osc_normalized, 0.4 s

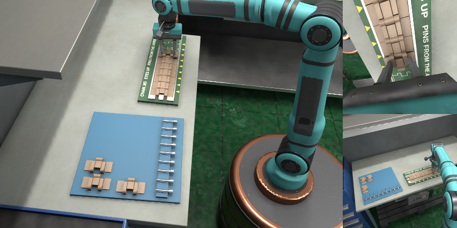R 590 -336 38, -8 2 -100, 99 -15 -8, 40. Camera 684 813 896, -7 -68 -73, -100 6 5

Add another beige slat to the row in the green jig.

[-0.001, 0.001, -0.042, -0.010, -0.071, 0.000, 0.45]
